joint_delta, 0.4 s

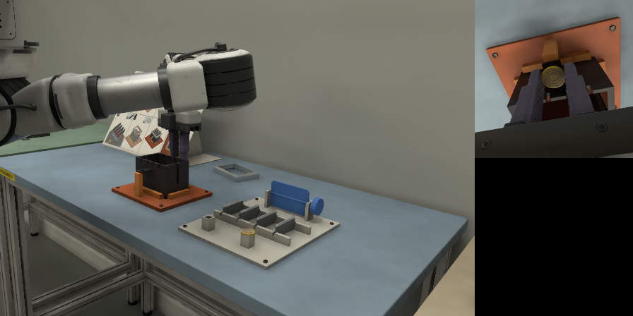R joints 57 99 -86 117 -80 90 66, 673 20 86, 1 0 -100, -9 -100 0, 24. Torso joints 563. Base. Camera -67 -678 346, 79 56 -25, 58 -81 4

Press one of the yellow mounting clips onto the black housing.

R499492487502487492501476
